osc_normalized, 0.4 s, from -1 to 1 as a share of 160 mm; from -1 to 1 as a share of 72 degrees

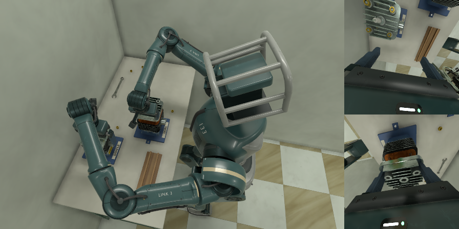R 375 -62 211, 1 -34 -94, 100 2 0, 89. L 511 132 277, 0 0 -100, -100 1 0, 110. Base. Camera 164 432 1016, 10 -53 -84, -98 -20 1

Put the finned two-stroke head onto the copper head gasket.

[-0.001, -0.004, -0.045, -0.003, 0.001, 0.001, -0.39, 0.000, 0.000, 0.000, 0.000, 0.000, 0.000, -1.00, 0.000, 0.000, 0.000]
